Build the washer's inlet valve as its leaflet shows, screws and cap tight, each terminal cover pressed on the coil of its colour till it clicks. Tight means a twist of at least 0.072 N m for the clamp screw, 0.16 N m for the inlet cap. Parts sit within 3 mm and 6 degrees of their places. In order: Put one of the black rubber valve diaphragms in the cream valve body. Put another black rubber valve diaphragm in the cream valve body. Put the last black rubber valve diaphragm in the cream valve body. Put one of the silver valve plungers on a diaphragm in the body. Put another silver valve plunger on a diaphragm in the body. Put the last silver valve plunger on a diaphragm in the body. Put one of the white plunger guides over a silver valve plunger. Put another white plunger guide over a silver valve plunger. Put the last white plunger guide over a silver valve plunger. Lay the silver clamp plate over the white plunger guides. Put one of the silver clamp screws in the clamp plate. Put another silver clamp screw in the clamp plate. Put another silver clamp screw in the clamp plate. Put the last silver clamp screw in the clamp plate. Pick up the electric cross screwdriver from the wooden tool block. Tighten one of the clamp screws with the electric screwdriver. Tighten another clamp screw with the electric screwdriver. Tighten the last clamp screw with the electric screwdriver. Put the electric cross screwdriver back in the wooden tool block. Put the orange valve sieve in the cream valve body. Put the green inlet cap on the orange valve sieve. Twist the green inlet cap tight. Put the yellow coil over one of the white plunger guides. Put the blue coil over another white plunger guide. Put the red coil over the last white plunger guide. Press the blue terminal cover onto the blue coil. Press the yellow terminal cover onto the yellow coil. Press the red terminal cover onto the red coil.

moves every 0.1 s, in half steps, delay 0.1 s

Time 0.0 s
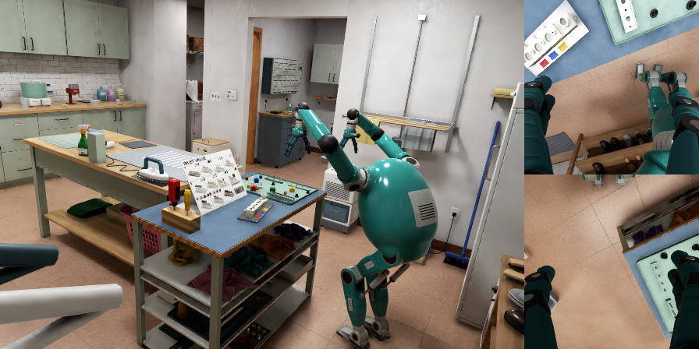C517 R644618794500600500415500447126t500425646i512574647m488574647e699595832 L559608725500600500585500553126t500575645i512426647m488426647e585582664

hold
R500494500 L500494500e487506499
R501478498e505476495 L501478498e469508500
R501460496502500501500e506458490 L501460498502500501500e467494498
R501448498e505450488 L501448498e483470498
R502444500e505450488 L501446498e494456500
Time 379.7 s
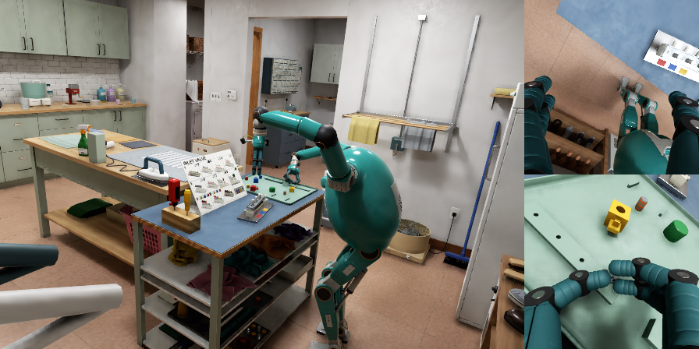C517 R564684819486557419409461488000t500490629i512506630m488509631e635623838 L504607635500600500503500600126t500575645i512426647m488426647e568561597

hold
R502500501
hold
hold
hold
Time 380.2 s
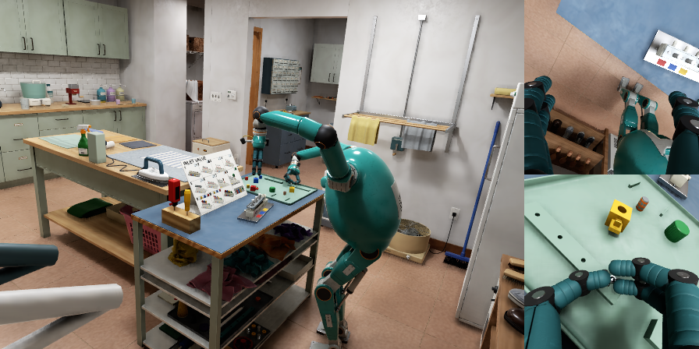C517 R564684819486557419409461488000t500490630i512506630m488509631e635623838 L504607635500600500503500600126t500575645i512426647m488426647e568561597

R502502501
R502504501
Rm500495497
hold
hold
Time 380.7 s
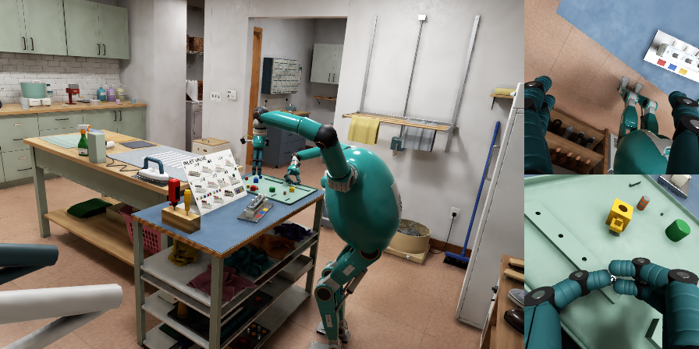C517 R564685819486557419409461488000t500490630i512506630m488509631e635623838 L504607635500600500503500600126t500575645i512426647m488426647e568561597

Rt500501500m500498499
Rt500501500m500500501
Rt500498500i500502500m500502500
Rt500497500i500503500m500503500
Rt500496500i500504500m500504499
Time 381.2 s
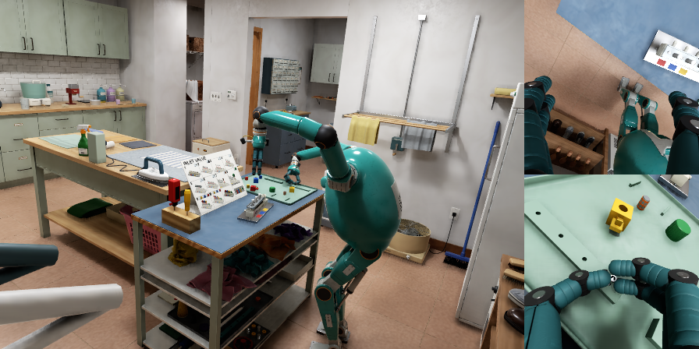C517 R564685819486557419409461488000t500490630i512506630m488510631e635623838 L504607635500600500503500600126t500575645i512426647m488426647e568561597

Ri500505501m500502500
hold
hold
hold
Ri500501500
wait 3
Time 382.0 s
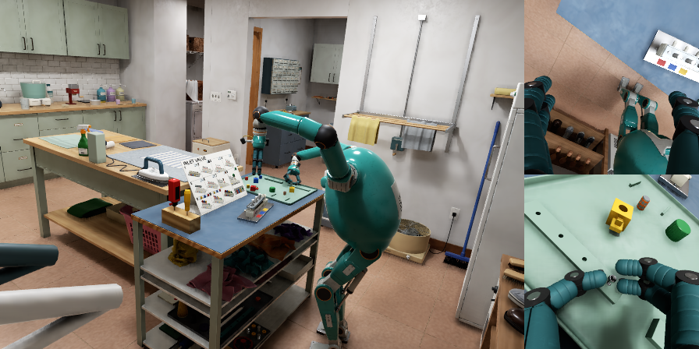C517 R564685819486557419409461488009t500486630i512512630m488513631e635623838 L504607635500600500503500600126t500575645i512426647m488426647e568561597

R500484500
R500466500502500501500
R500456500511502498500
R499460497522504493500
R499464497537508489500
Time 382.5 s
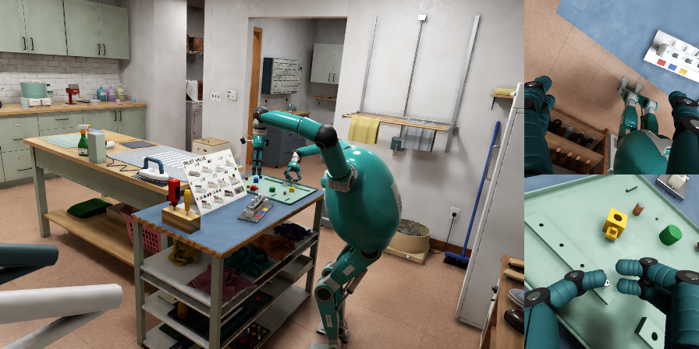C517 R564678819486562423408463487009t500486630i512512630m488513631e638619838 L504607635500600500503500600126t500575645i512426647m488426647e568561597

R501472496548510487500
R499476494553510486500
R499478494555512484500
R499478494556512483500e499462494 Le502500501
R500480493556510483500
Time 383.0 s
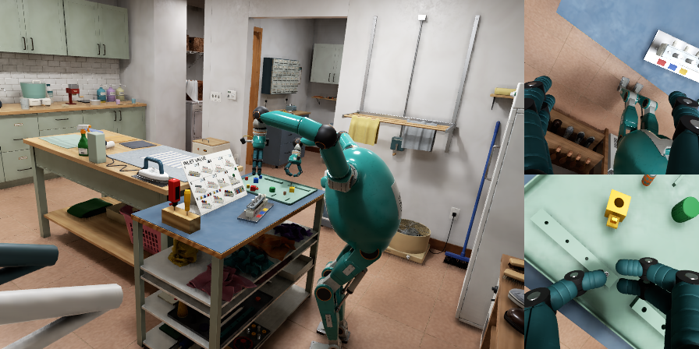C517 R564672819489589455404480482009t500486630i512512630m488513631e644605837 L504607635500600500503500600126t500575645i512426647m488426647e568561597

R499478494556510483500
R498478496552512485500
R497486498533508491500
hold
R500500500503500499500
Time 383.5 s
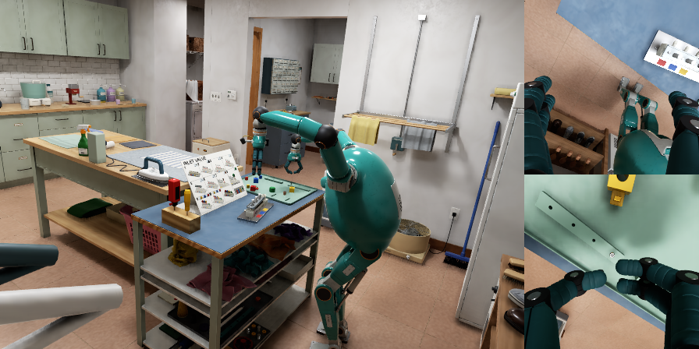C517 R564667818499600500401499487009t500486630i512512630m488513631e637601837 L504607635500600500503500600126t500575645i512426647m488426647e568561598

hold
hold
Ri500501501
Rt500493507i500507507m500507506
Rt500475516i500526516m500526516
Rt500456516i500542516m500542516
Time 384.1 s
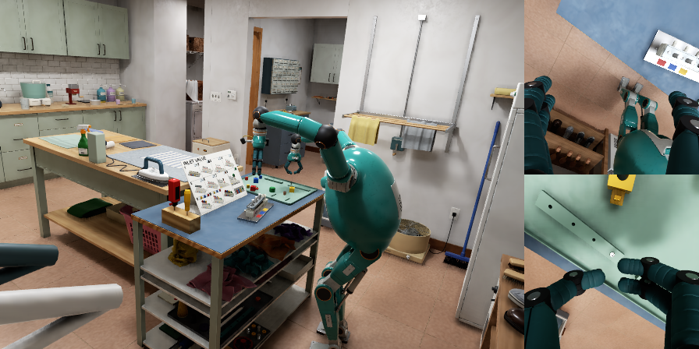C517 R564667819499600501401499487017t500482634i512517635m488517635e637601837 L504607635500600500503500600126t500575645i512426647m488426647e568561598

Rt500451508i500548508m500548508
Ri500533501m500533501
Rt500480498i500520498m500520498
Rt500492498i500510498m500510498
Rm500505499
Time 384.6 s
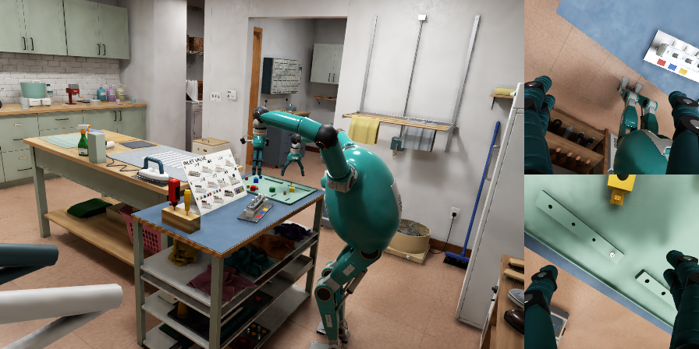C517 R564667819499600501401499487126t500426646i512571647m488571647e637602837 L504607635500600500503500600126t500575645i512426647m488426647e568561598

R500498500500506500500t500504499i500497499m500497499
R498488503500534500500t500512500i500488500m500488500
R495482507500564500500t500512500i500488500
R495498507500580500500t500510500i500489500m500489500
R495520504500580500500t500507500i500489500m500489500
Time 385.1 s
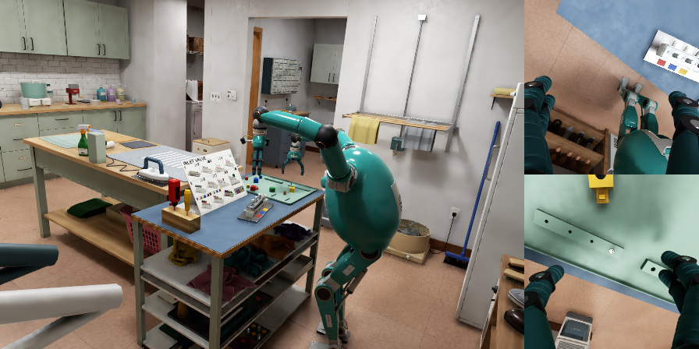C517 R564665819499600501402499519107t500437646i512561647m488562647e637601837 L504607635500600500503500600126t500575645i512426647m488426647e568561598

R498532503500562500500t500505500i500489500m500489500
R499530502499540502500t500505500i500489500m500489500
R500520500499520502500t500506500i500489500m500489500
Rt500507500i500489500m500489500
Rt500508500i500488500m500489500
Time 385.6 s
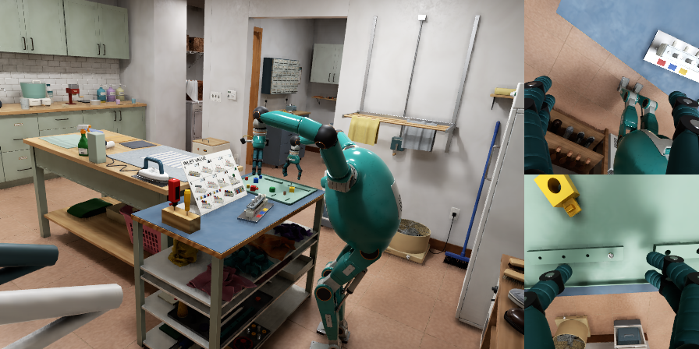C517 R563671820499600500418499557081t500447646i512545647m488545647e636603837 L504607635500600500503500600126t500575645i512426647m488426647e568561598

Rt500509500i500488500m500488500
Rt500509500i500488500m500488500
Rt500509500i500488500m500488500
Rt500509500i500487500m500487500
Rt500511499i500487499m500487499
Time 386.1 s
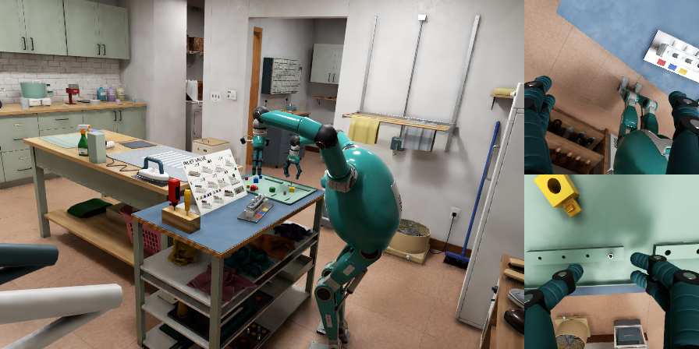C517 R563671820499600500418499557050t500460646i512527647m488528647e636603837 L504607635500600500503500600126t500575645i512426647m488426647e568561598

Rt500512499i500494499m500494499
Rt500513500i500495500m500494500
Rt500512500i500497500
Rt500509500i500500501m500499500
Rt500508497i500493498m500493498
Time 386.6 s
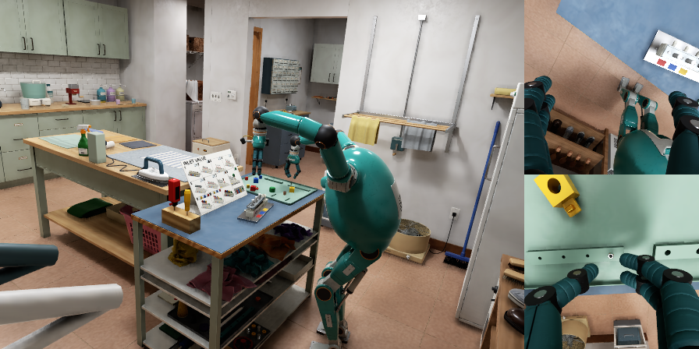C517 R563671820499600500418499557021t500478646i512517647m488517647e636603837 L504607635500600500503500600126t500575645i512426647m488426647e568561598

Rt500503500i500498500m500499500
Rt500507498i500494498m500494498
Rt500499501i500502501m500502501
R500498500t500500501
hold
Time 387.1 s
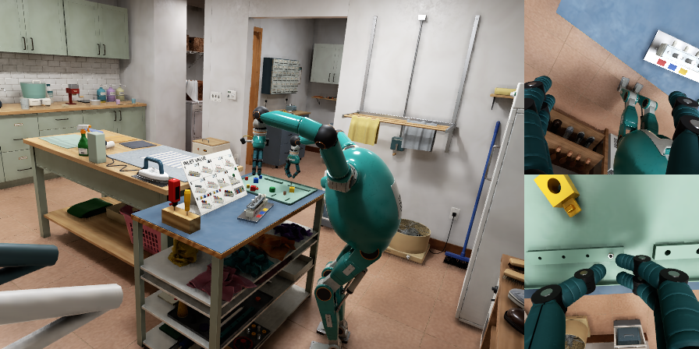C517 R563671820499600500418499557012t500484645i512513646m488513646e636603837 L504607635500600500503500600126t500575645i512426647m488426647e568561598

hold
hold
hold
R500498500
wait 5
R500498500
hold
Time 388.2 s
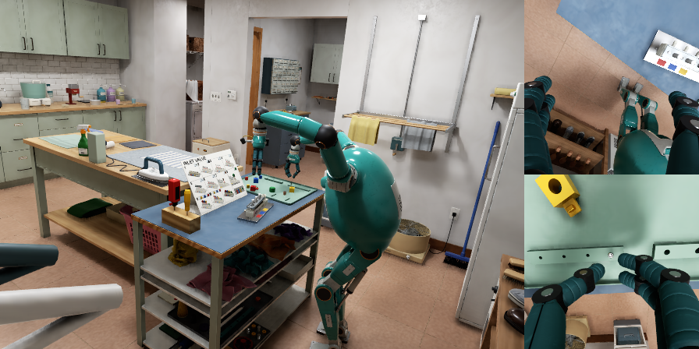C517 R563671820499600500418499557014t500484646i512515647m488515647e636603837 L504607635500600500503500600126t500575645i512426647m488426647e568561598

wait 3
R500498500
R500500500
R499518497e497500501
R500542493e488506499
R498550492
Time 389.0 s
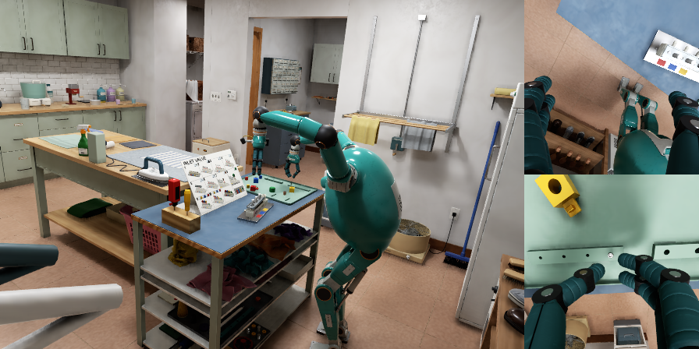C517 R563672820499600500418499557014t500484646i512515647m488515647e636603837 L504607635500600500503500600126t500575645i512426647m488426647e568561598

R501546496
R501538498
R500528500
R500516500501500498500
hold
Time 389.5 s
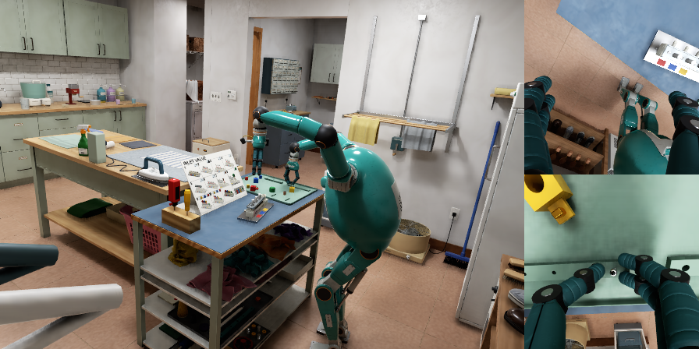C517 R563683818499600500418499557014t500484646i512515647m488515647e634607837 L504607635500600500503500600126t500575645i512426647m488426647e568561598

R500500500500500500500
hold
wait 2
R501502503
hold
hold
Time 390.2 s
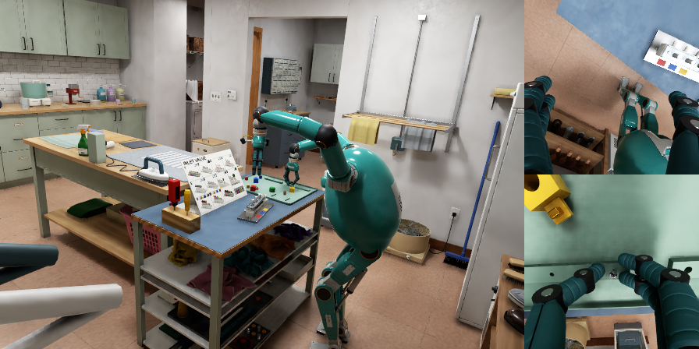C517 R563684819500600500418500557014t500484646i512515647m488515647e634607837 L504607635500600500503500600126t500575645i512426647m488426647e568561598

hold
Rt500507500i500515500m500494500
hold
Ri500515500
Ri500509500
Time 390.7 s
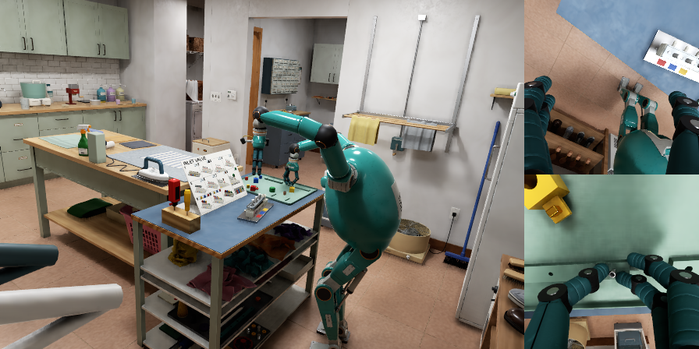C517 R563684819500600500418500557013t500488646i512525647m488512647e634607837 L504607635500600500503500600126t500575645i512426647m488426647e568561598

Rt500503500m500497499
Rt500504499m500496498
Rt500504499m500495498
Rm500494498
Rt500504498
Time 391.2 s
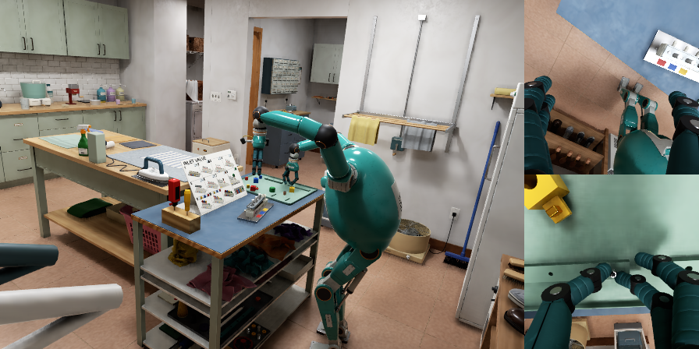C517 R563684819500600500418500557014t500491646i512534647m488511647e634607837 L504607635500600500503500600126t500575645i512426647m488426647e568561598

Rm500493497
hold
hold
hold
R499500502
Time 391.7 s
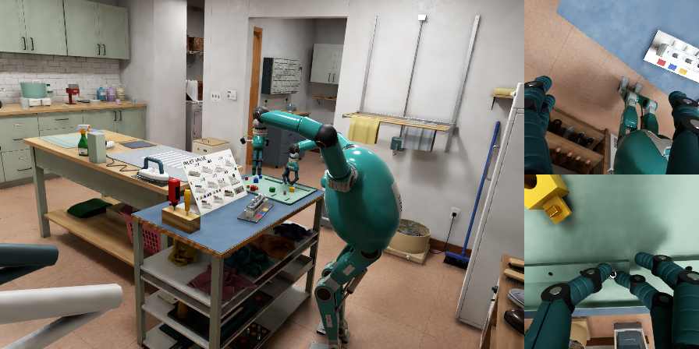C517 R563684819500600500418499557013t500491645i512534647m488510647e634607837 L504607635500600500503500600126t500575645i512426647m488426647e568561598

R501500503
hold
hold
hold
R500490500
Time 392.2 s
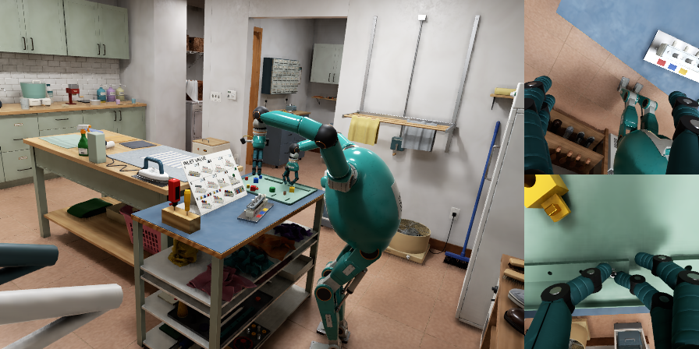C517 R563684819500600500418500557013t500491645i512534647m488510647e634607837 L504607635500600500503500600126t500575645i512426647m488426647e568561598

R500478500
R500464500
R500458500
R500470500
hold
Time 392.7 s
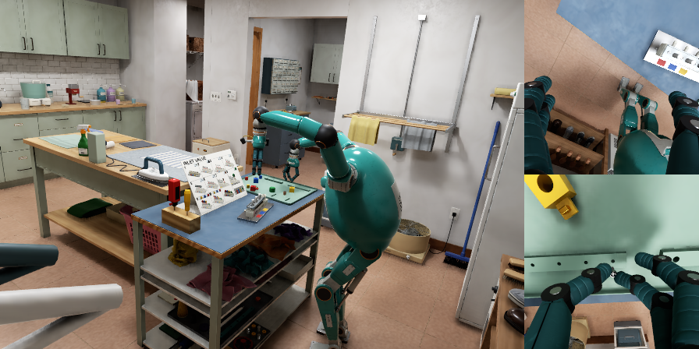C517 R563676819499600500418499557013t500491645i512534647m488510647e635605837 L504607635500600500503500600126t500575645i512426647m488426647e568561598

hold
hold
E507500
E530500
E562500
E596500
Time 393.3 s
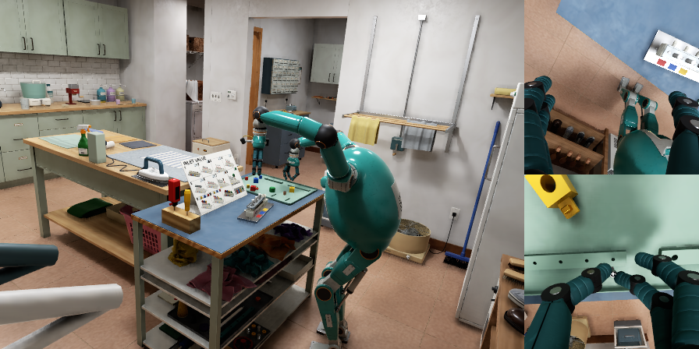C517 R563676819500600500418500557013t500491645i512534647m488510647e635604837 L504607635500600500503500600126t500575645i512426647m488426647e568561598

E621500
E633500
E630500
E612500
E582500
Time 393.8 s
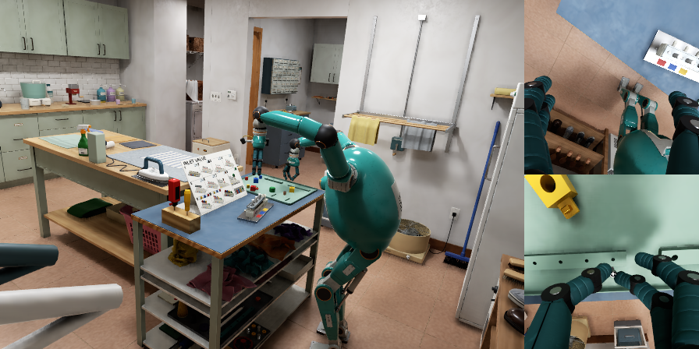C517 R563676819500600500418500557013t500491645i512534647m488510647e635604837 L504607635500600500503500600126t500575645i512426647m488426647e568561598

hold
hold
hold
hold
hold
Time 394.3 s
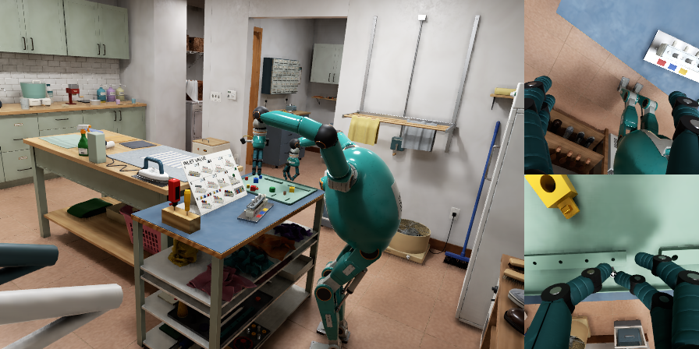C517 R563676819500600500418500557013t500491645i512534647m488510647e635604837 L504607635500600500503500600126t500575645i512426647m488426647e568561598

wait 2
R491476486
R483456467500498500500
R467458433498494502500
R454474406498494502500
R445482392498494502500e411512484
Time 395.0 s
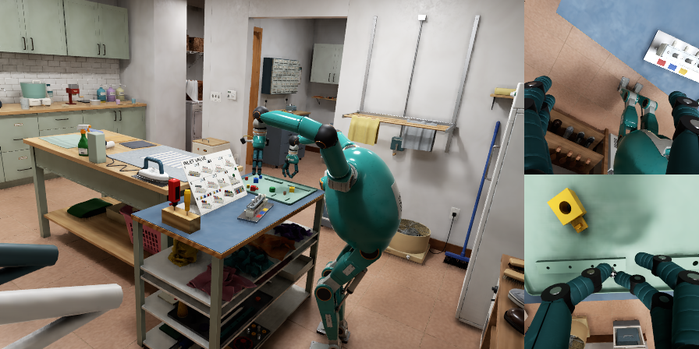C517 R560669812499600500416499555013t500491645i512534647m488510647e631604836 L504607635500600500503500600126t500575645i512426647m488426647e568561598

R443484390498492502500e405506476
R445484388498492502500
R445482388498492502500
R445484388498492502500
R445484388498492502500
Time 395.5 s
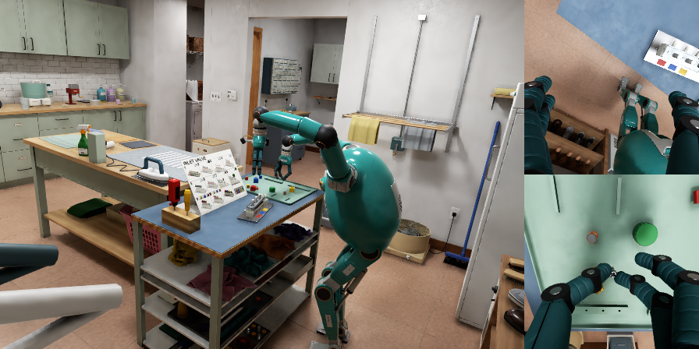C517 R545664782497600498413498549013t500491645i512534647m488510647e606606829 L504607635500600500503500600126t500575645i512426647m488426647e568561598

R445484388496492502500e409496436
R445484390496490504500
R445484390498490504500
R447486388498492502500
R445484388498492504500
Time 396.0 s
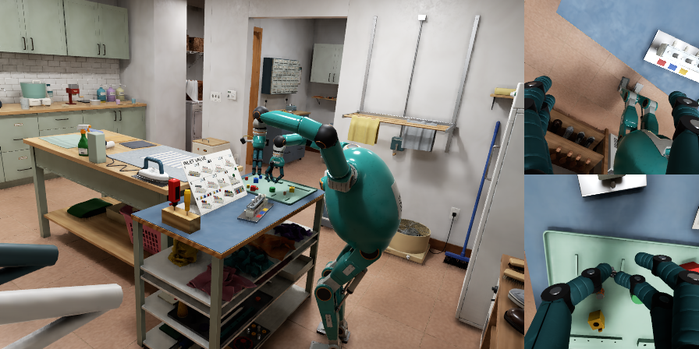C517 R531660752496600496409498542013t500491645i512534647m488510647e582607811 L504607635500600500503500600126t500575645i512426647m488426647e568561598

R445484392496492504500
R450484400496494504500e450488410
R456488410498496502500e460486414
R463494423498496502500
R469502437498496502500
